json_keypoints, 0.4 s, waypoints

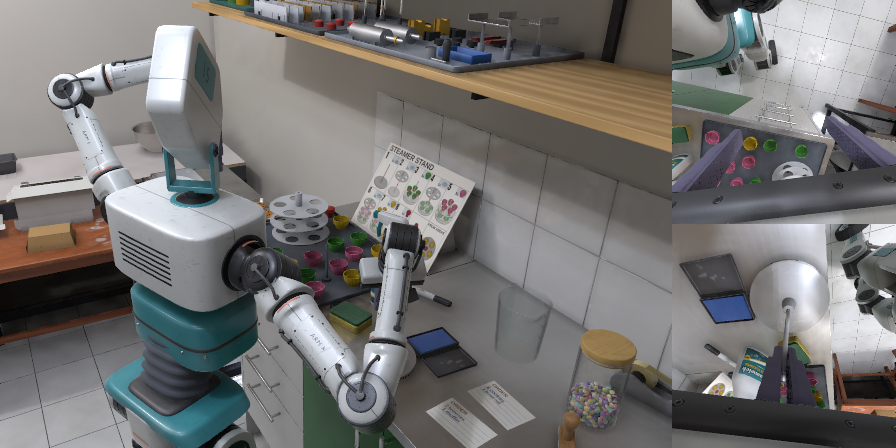R 289 -341 158, 35 36 -86, -73 68 -1, 8. L 285 248 350, 0 0 -100, 0 100 0, 128. Base. Camera -635 -940 878, 71 56 -43, 63 -78 2
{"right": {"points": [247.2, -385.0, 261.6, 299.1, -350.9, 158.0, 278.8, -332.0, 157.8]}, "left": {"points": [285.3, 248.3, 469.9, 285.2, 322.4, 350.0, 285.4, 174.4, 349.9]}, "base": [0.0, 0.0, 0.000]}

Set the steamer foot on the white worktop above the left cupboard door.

{"right": {"points": [247.5, -385.1, 250.8, 310.3, -361.7, 147.0, 267.0, -321.1, 146.9]}, "left": {"points": [284.1, 250.1, 470.1, 284.0, 324.0, 350.0, 284.2, 176.0, 350.1]}, "base": [0.0, 0.0, 0.001]}
